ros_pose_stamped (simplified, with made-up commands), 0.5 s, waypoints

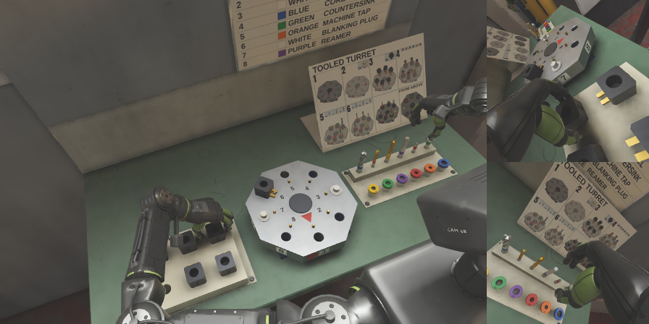R 432 -307 200, 0 0 -100, 100 0 0, 48, tips 15 15 124, 24 78 125, 6 78 125, -10 40 66, -22 39 59. L 434 339 70, 0 0 -100, 1 100 0, 59, tips 15 -9 124, 24 -84 126, 6 -84 126, -10 -41 66, -21 -39 60. Base. Camera -42 339 929, 61 -15 -78, -34 -93 -10
right_pose: {position: {x: 0.4322, y: -0.3070, z: 0.2002}, orientation: {x: -0.707, y: -0.707, z: 0.001, w: 0.001}}
right_gripper: {position: 0.0480}
right_thumb: {thumb_x: 0.0150, thumb_y: 0.0149, thumb_z: 0.1239}
right_index: {index_x: 0.0236, index_y: 0.0779, index_z: 0.1252}
right_middle: {middle_x: 0.0060, middle_y: 0.0780, middle_z: 0.1248}
right_ring: {ring_x: -0.0101, ring_y: 0.0402, ring_z: 0.0664}
right_little: {little_x: -0.0216, little_y: 0.0391, little_z: 0.0593}
left_pose: {position: {x: 0.4336, y: 0.3392, z: 0.0698}, orientation: {x: -0.007, y: -1.000, z: 0.000, w: 0.001}}
left_gripper: {position: 0.0595}
left_thumb: {thumb_x: 0.0150, thumb_y: -0.0094, thumb_z: 0.1245}
left_index: {index_x: 0.0238, index_y: -0.0837, index_z: 0.1255}
left_middle: {middle_x: 0.0059, middle_y: -0.0840, middle_z: 0.1257}
left_ring: {ring_x: -0.0100, ring_y: -0.0405, ring_z: 0.0658}
left_little: {little_x: -0.0215, little_y: -0.0391, little_z: 0.0597}
base: {forward: 0.0000, left: 0.0000, turn_left: 0.000}

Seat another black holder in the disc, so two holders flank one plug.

right_pose: {position: {x: 0.4322, y: -0.3070, z: 0.2002}, orientation: {x: -0.707, y: -0.707, z: 0.002, w: 0.001}}
right_thumb: {thumb_x: 0.0151, thumb_y: 0.0148, thumb_z: 0.1239}
right_index: {index_x: 0.0236, index_y: 0.0782, index_z: 0.1249}
right_middle: {middle_x: 0.0059, middle_y: 0.0781, middle_z: 0.1249}
right_ring: {ring_x: -0.0101, ring_y: 0.0403, ring_z: 0.0665}
right_little: {little_x: -0.0208, little_y: 0.0387, little_z: 0.0594}
left_pose: {position: {x: 0.4339, y: 0.3386, z: 0.0695}, orientation: {x: -0.006, y: -1.000, z: 0.000, w: 0.002}}
left_gripper: {position: 0.0486}
left_thumb: {thumb_x: 0.0150, thumb_y: -0.0144, thumb_z: 0.1245}
left_index: {index_x: 0.0238, index_y: -0.0787, index_z: 0.1255}
left_middle: {middle_x: 0.0059, middle_y: -0.0790, middle_z: 0.1257}
left_ring: {ring_x: -0.0100, ring_y: -0.0404, ring_z: 0.0650}
left_little: {little_x: -0.0211, little_y: -0.0391, little_z: 0.0594}
